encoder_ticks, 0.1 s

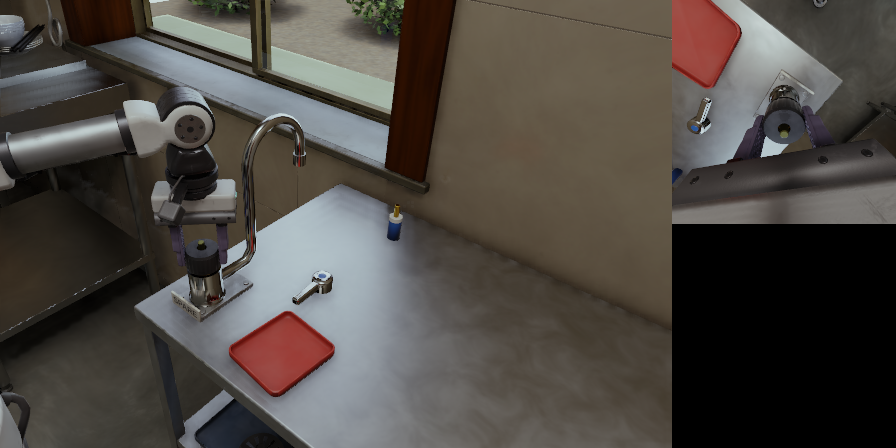R joints -92 101 79 111 76 96 106, 606 255 90, 0 0 -100, -80 60 0, 50. Torso joints 532. Base. Camera 306 -305 584, 60 56 -57, 71 -70 5
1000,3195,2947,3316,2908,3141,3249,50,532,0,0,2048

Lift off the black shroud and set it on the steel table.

999,3226,2965,3312,2886,3118,2949,40,532,0,0,2048
